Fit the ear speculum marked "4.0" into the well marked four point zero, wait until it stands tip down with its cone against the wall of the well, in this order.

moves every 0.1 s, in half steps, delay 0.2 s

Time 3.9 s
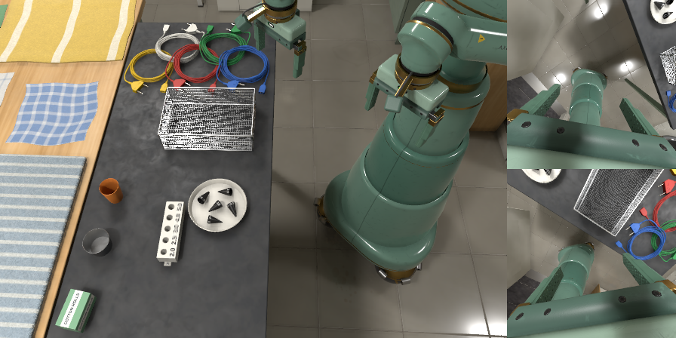C559 R512672427500600500433500574110e522595495 L565661371500600500433500574110e636618379

hold
R500498500
L500502500
L500504500
Re497506503 L502506499e500510500
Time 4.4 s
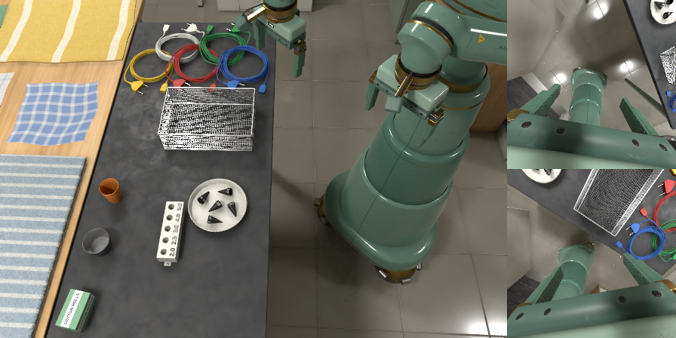C559 R512672427500600500433500574110e522595495 L565661371500600500433500574110e636618379

L502510499e501514502
Re495510504 L501512502e501516502
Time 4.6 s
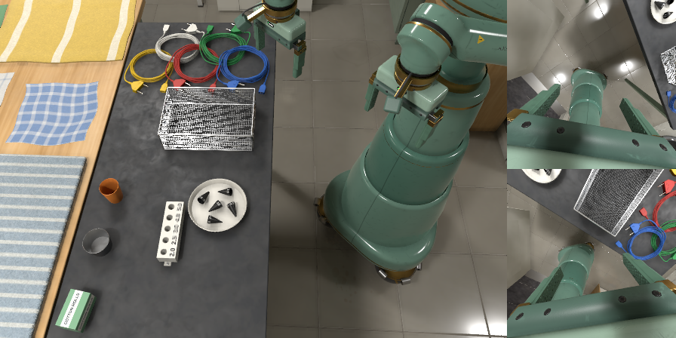C559 R512672427500600500433500574110e522595495 L565662371500600500433500574110e636618378

Re495508504 L499512503e498514501
Re495510504 L500516500e500518500
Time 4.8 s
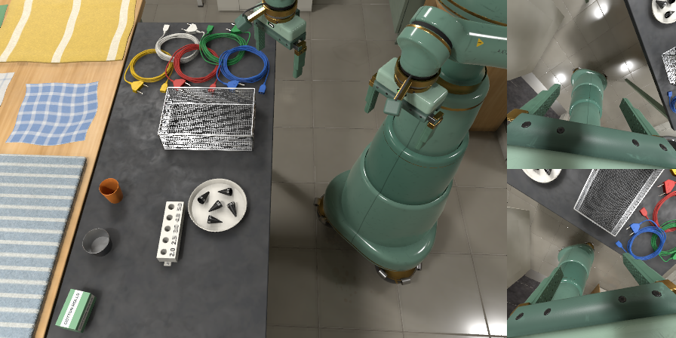C559 R512672427500600500433500574110e522596496 L565664371500600500433500574110e636620379

Re493512505 L500520500e500520500
Re493514505 L502522499e500522500
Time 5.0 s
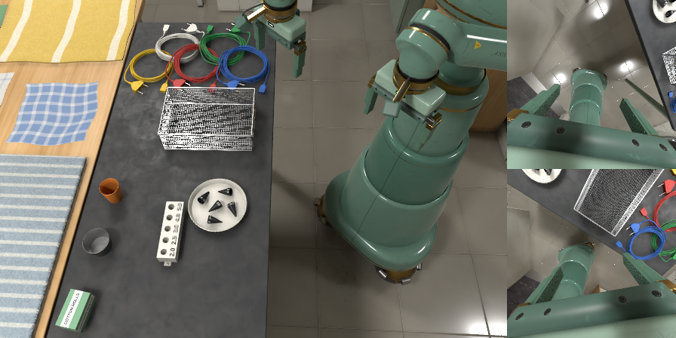C559 R512672427500600500433500574110e521597496 L565665371500600500433500574110e636622379

R502498499e493514505 L502524499e500524500
Re491516506 L500526500e500528500
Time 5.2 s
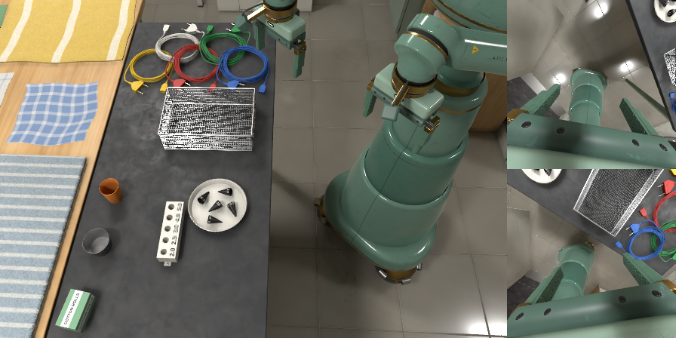C559 R512672427500600500433500574110e521599496 L565668371500600500433500574110e636624379

Re491516506 L500528500e500530500
Re491518506 L500530500e500532500
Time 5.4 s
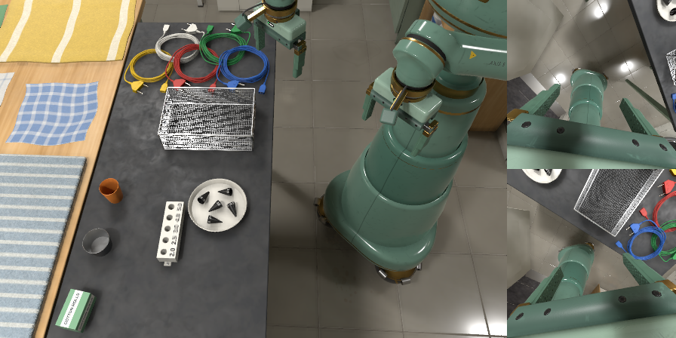C559 R512672427500600500433500574110e520600497 L565671371500600500433500574110e636627379

Re491518504 L501530502e501532502
Re491520504 L501534502e501536502
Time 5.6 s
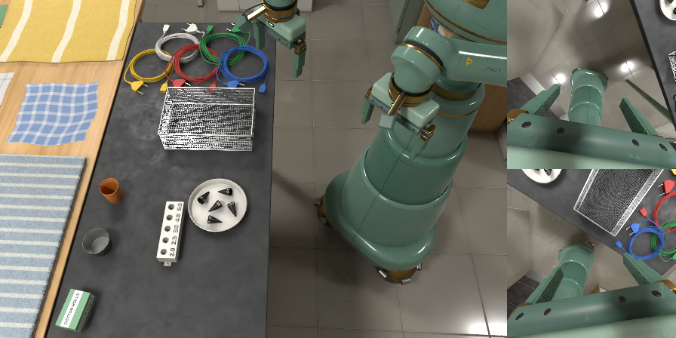C559 R512672427500600500433500574110e519602497 L565674371500600500433500574110e636630379

Re489522504 L500536500e500538500
Re489522504 L500538500e500540500
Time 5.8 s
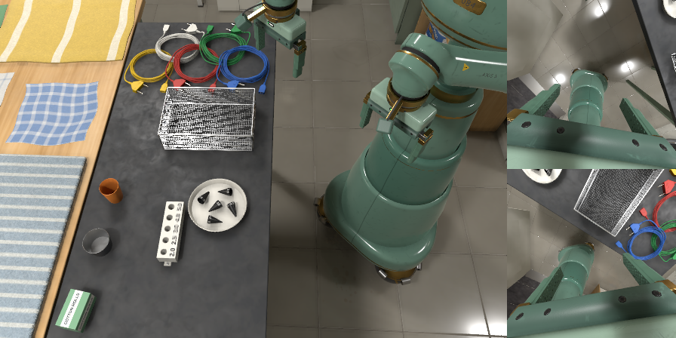C559 R512672427500600500433500574110e518603498 L565676371500600500433500574110e636632379

Re489522504 L502538499e500540500
Re488522503 L502540499e500542500
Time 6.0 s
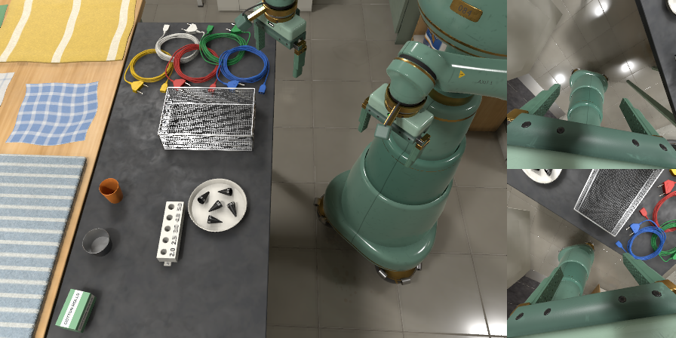C559 R512672427500600500433500574110e517607498 L565681371500600500433500574110e636638379

Re488524503 L500542500e500544500
Re488524503 L500542500e500544500
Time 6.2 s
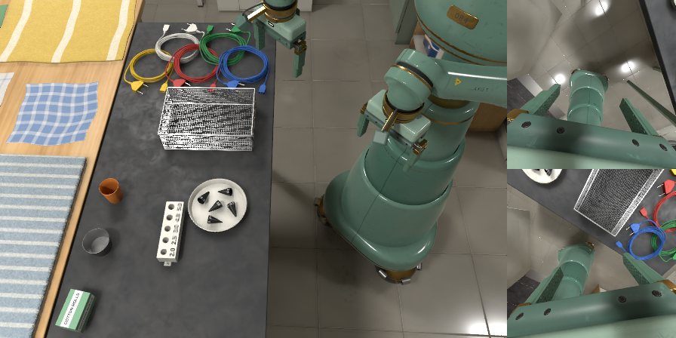C559 R512672427500600500433500574110e516608499 L565685371500600500433500574110e636640379

Re488524503 L500544500e500544500
Re487524501 L501546502e502544499
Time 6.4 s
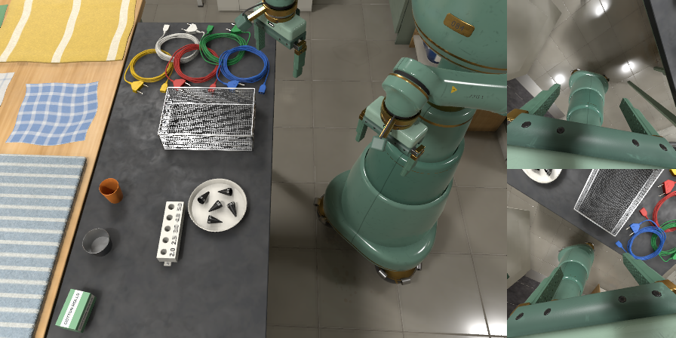C559 R512672427500600500433500574110e515610499 L565689371500600500433500574110e636645379

R503498501e487524501 L501548502e501544497
Re487522501 L502546499e501544497
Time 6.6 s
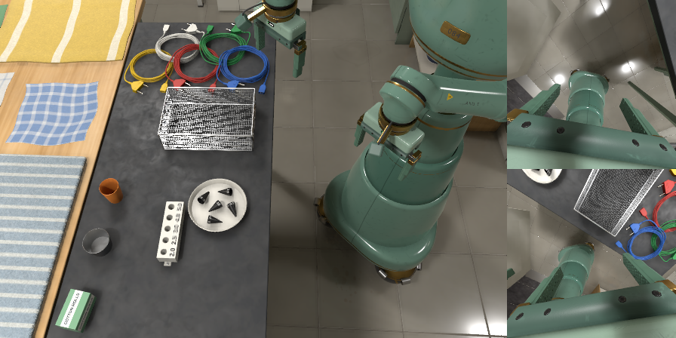C559 R512672427500600500433500574110e514613499 L565694371500600500433500574110e636649379

Re487522499 L502548499e501544497
Re487522499 L500548500e502546499
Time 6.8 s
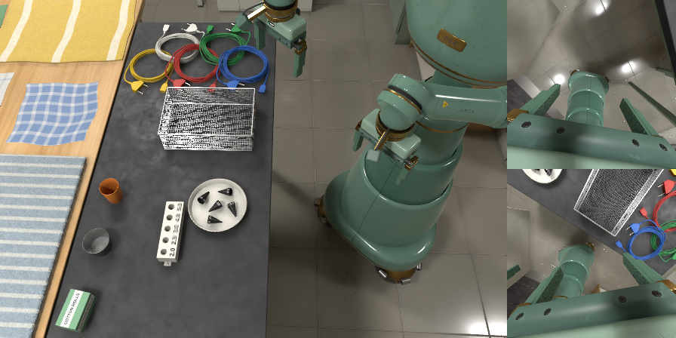C559 R512672427500600500433500574110e512616499 L565700371500600500433500574110e636656378

Re487522499 L500544500e500544500
Re488522498 L500542500e500544500
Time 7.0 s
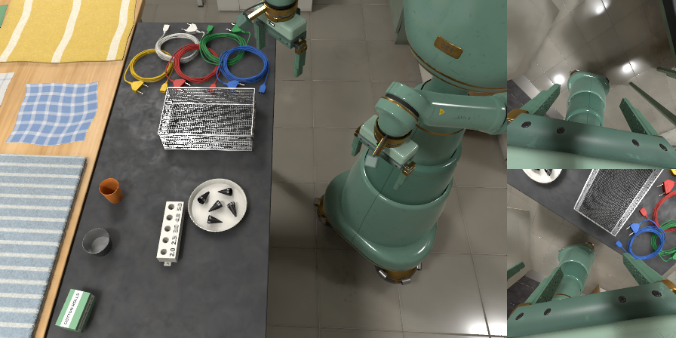C559 R512672427500600500433500574110e511617499 L565704371500600500433500574110e637658378

Re488520496 L500542500e500544500
Re488520496 L500544500e499544498
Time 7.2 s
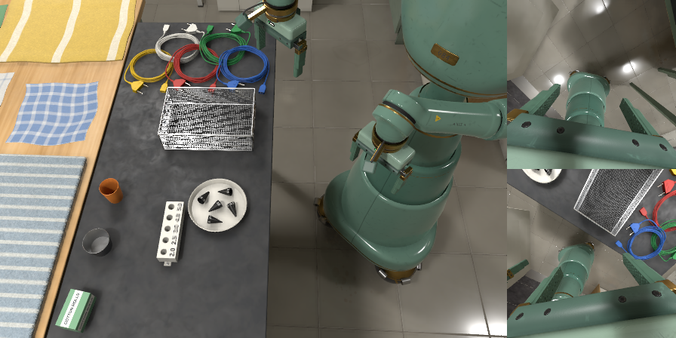C559 R512672427500600500433500574110e509621499 L565710371500600500433500574110e637665378

Re488520496 L502540499e500544500
Re488520496 L502538499e500544500
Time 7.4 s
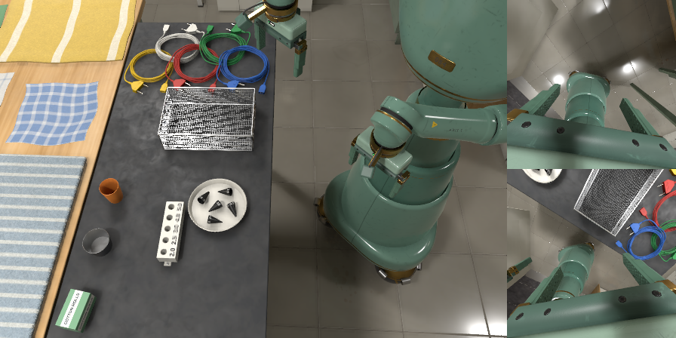C559 R512672427500600500433500574110e508623499 L565714371500600500433500574110e636670378

Re488520496 L501542502e500546500
Re488520496 L500544500e500546500
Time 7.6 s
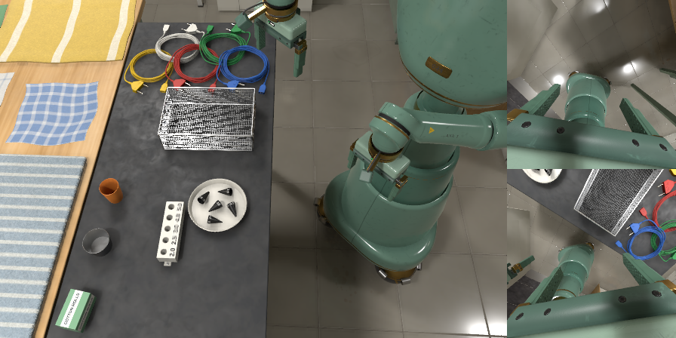C559 R512672427500600500433500574110e507624499 L565717371500600500433500574110e636672378

Re488520496 L500542500e500546500
Re487520494 L502544499e500546500
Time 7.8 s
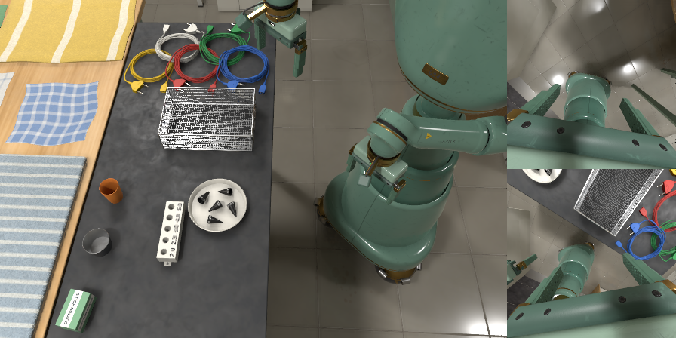C559 R512672427500600500433500574110e505627498 L565723371500600500433500574110e636679378

Re487518494 L500544500e500546500
Re487518494 L500542500e500546500
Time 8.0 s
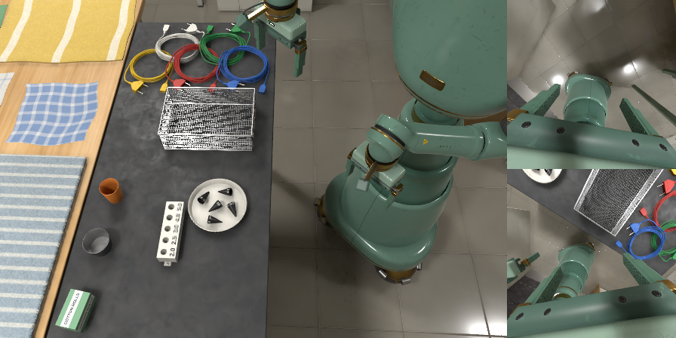C559 R512672427500600500433500574110e505628498 L565726371500600500433500574110e636682378

Re487518494 L501542502e500546500
R503502501e489518494 L503544501e500546500
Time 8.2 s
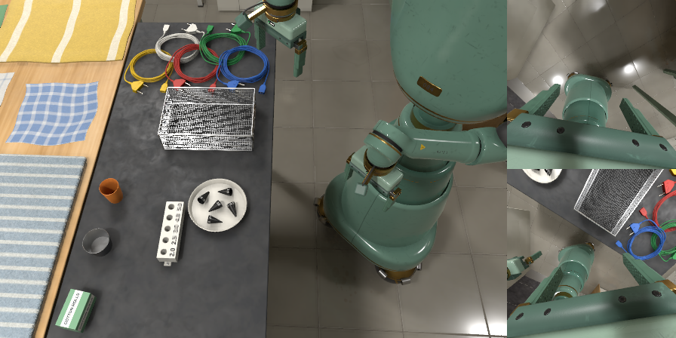C559 R512672427500600500433500574110e503630498 L565731371500600500433500574110e636686378

Re489518494 L502542499e500544500
Re489518494 L500540500e498544501
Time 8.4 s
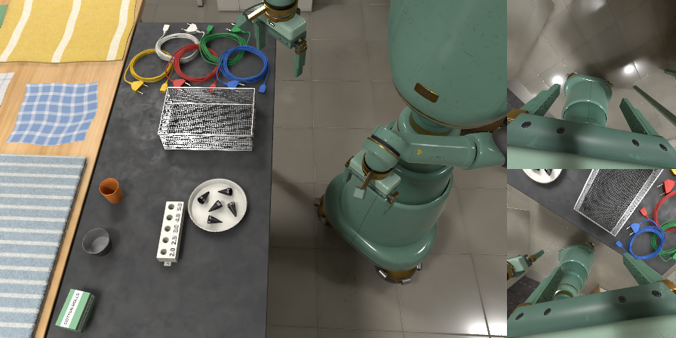C559 R512672427500600500433500574110e501633497 L565737371500600500433500574110e636694378

Re489518494 L500540500e498546501
Re488518492 L500538500e498546501
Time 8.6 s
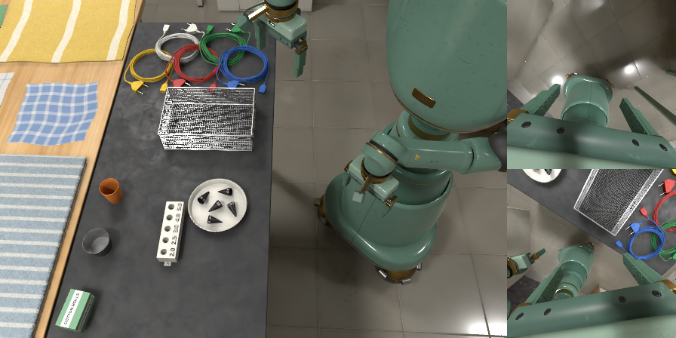C559 R512672427500600500433500574110e501634497 L565740371500600500433500574110e636696378

Re488516492 L500536500e497546503
Re488516492 L501534502e498546505
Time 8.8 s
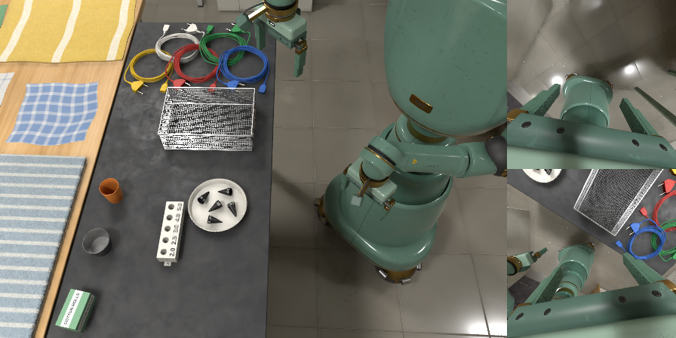C559 R512672427500600500433500574110e499637495 L565745371500600500433500574110e636703378

Re491514493 L501532502e497542503
R500502500e491512495 L500530500e498534501
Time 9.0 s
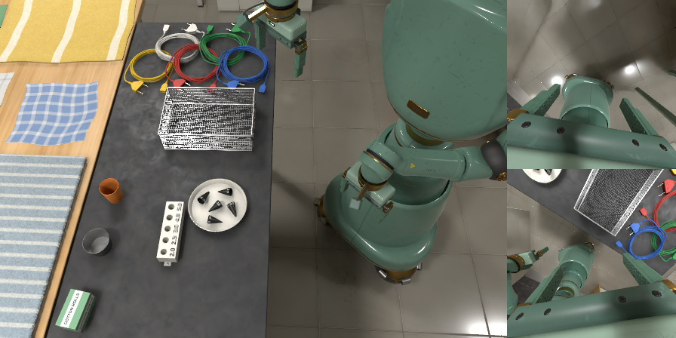C559 R512672427500600500433500574110e498637495 L565748371500600500433500574110e636705378

Re493510494 L500528500e498528501
Re493510494 L502526499e500528500
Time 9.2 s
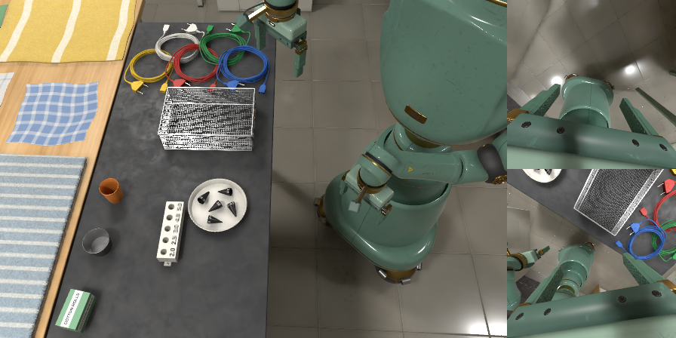C559 R512672427500600500433500574110e497639494 L565751371500600500433500574110e636710379

Re494510496 L501524502e500526500
Re494510496 L500522500e499524498
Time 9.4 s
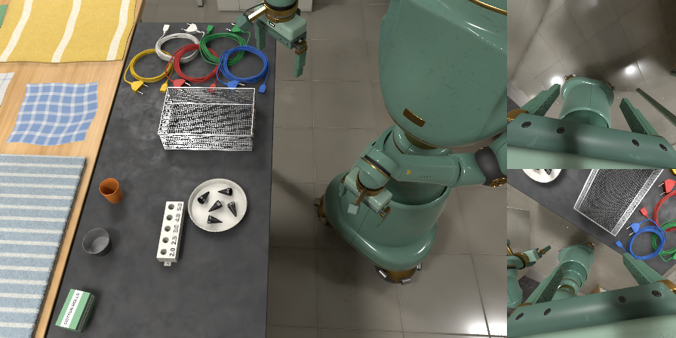C559 R512672427500600500433500574110e497640494 L565754371500600500433500574110e636713379

Re496508495 L500520500e500520500
Re497506497 L502516499e500518500
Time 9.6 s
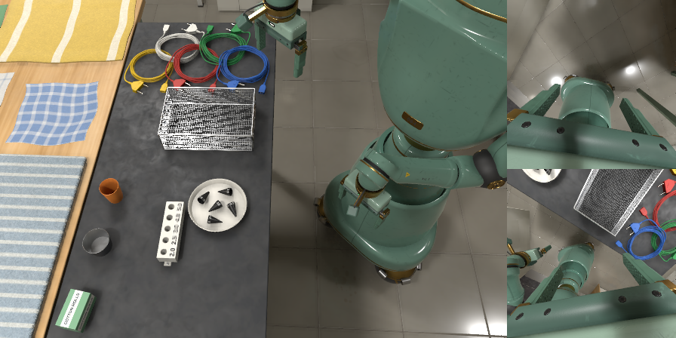C559 R512672427500600500433500574110e496641493 L565757371500600500433500574110e636717379

L501514502e500516500
L500512500e499512498
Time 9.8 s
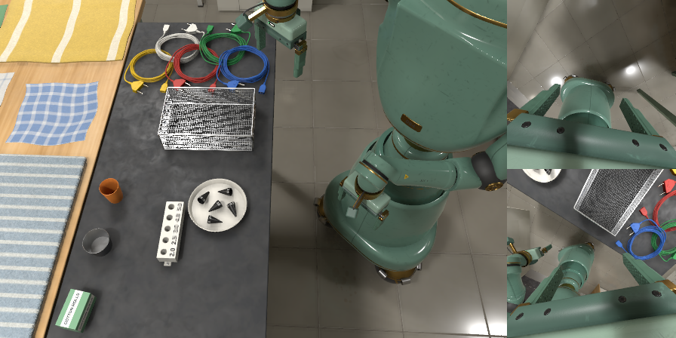C559 R512672427500600500433500574110e496642493 L565759371500600500433500574110e636718379

L500510500e499510498
L502506499e500508500
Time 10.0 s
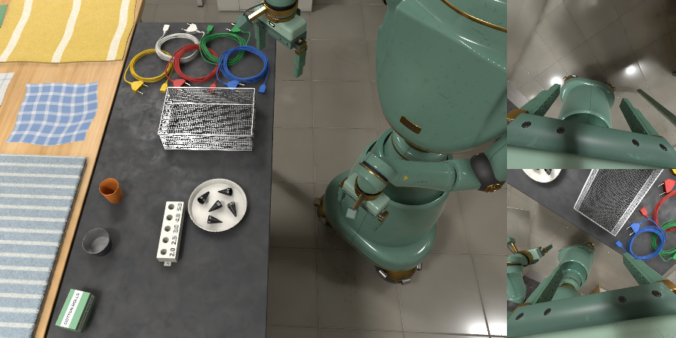C559 R512672427500600500433500574110e495642493 L565760371500600500433500574110e636720379

L502504499
hold
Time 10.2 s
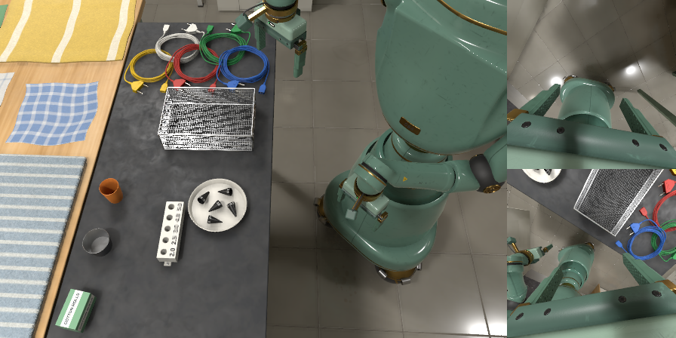C559 R512672427500600500433500574110e495643492 L565761371500600500433500574110e636721379

hold
L501500502
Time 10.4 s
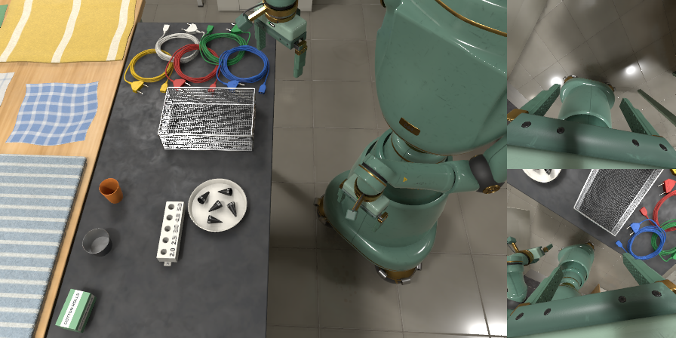C559 R512672427500600500433500574110e495643492 L565761371500600500433500574110e636722379

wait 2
R500502500 L500502500
R500512500e501490508 L500512500e500512500
R499528498e501490513 L502528499e500528500
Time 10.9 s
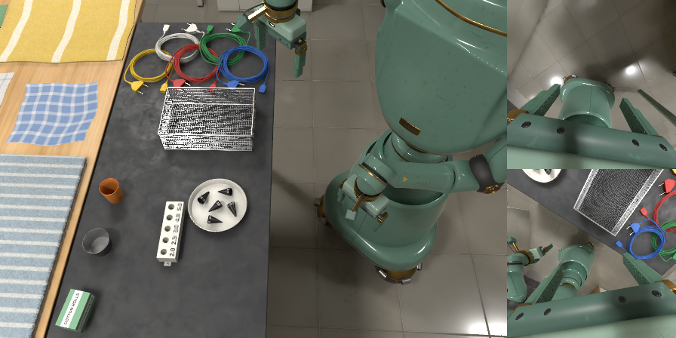C559 R512672427500600500433500574110e495643492 L565761371500600500433500574110e636721379

R499544498e500504511 L503544501e501542497
R499552498e499520509 L500552500502500499500e500546494
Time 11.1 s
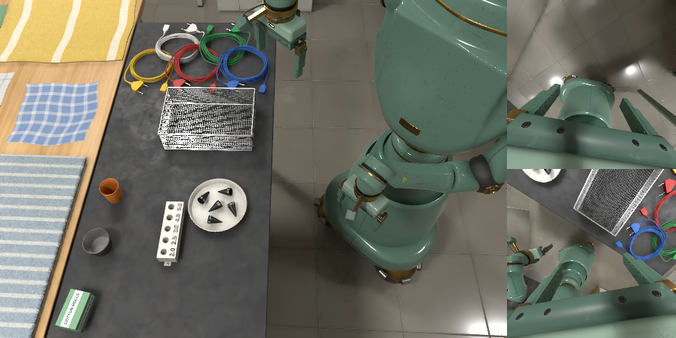C559 R512674427500600500433500574110e495642494 L565763371500600500433500574110e636724378

R500552500e496528506 L500552500e500548494
R501544502e495530504 L500546500500500500500e499546498
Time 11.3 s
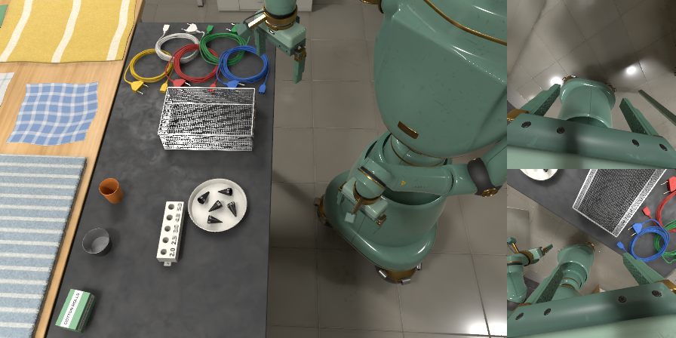C559 R512679426500600501433500574110e495644495 L566768371500600500433500574110e636729378

R503536501e494528502 L500536500e499546503
R503522503e496520501 L500520500e497540508
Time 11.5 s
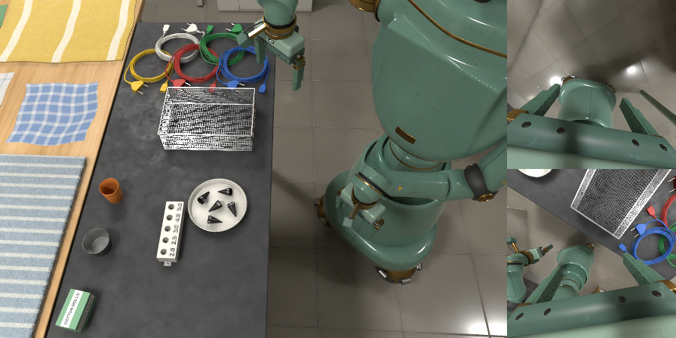C559 R512685426500600500433500574110e494647495 L565774371501600501433500574110e636734377

R503508503e498508501 L500508500498500501500e498522507
hold
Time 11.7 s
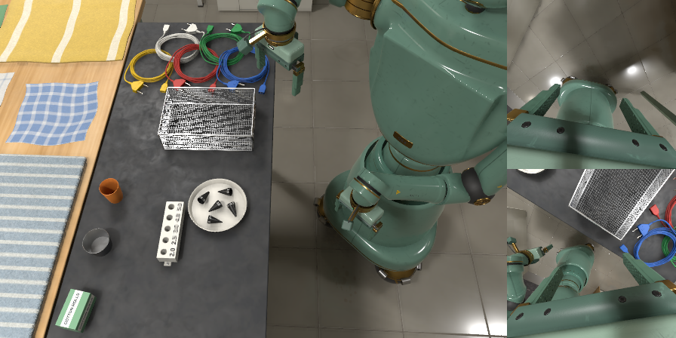C559 R512688427500600500433500574110e494649495 L565777371501600500433500574110e636738378

hold
L502500499
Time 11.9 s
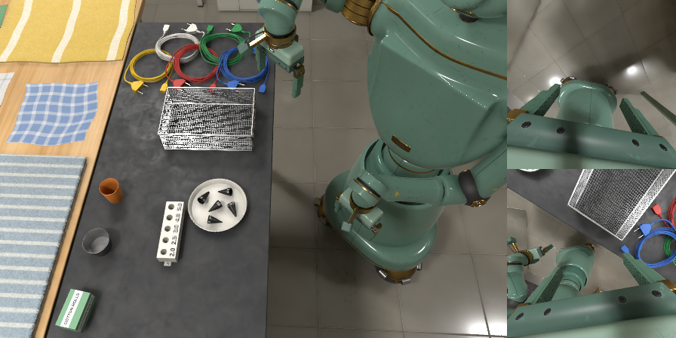C559 R512689427500600500433500574110e494649495 L565778371500600499433501574110e635739379

R499500498
R496500489499506498460 L500500500
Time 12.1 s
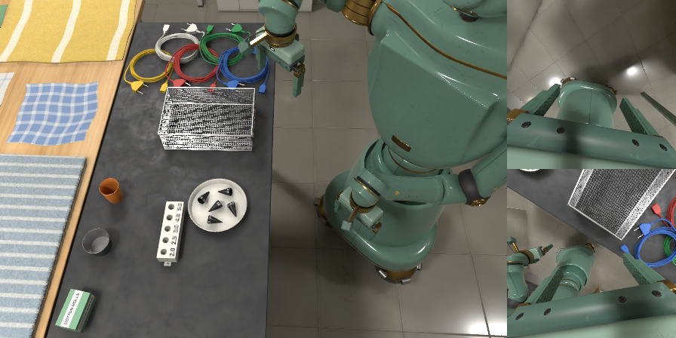C559 R512689427500600500433500574110e494649495 L565777371500600499433501574110e635739379

R483502468497516497460
R468506442494532496460
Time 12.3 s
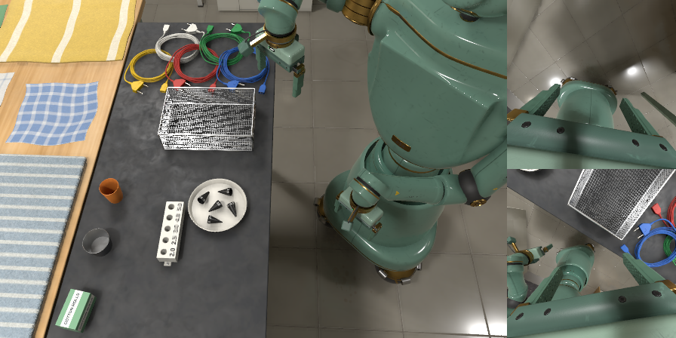C559 R512689427500600500433500574110e494649495 L565777371500600499433501574110e635739379

R450508412491548495460
R444510395491558493466
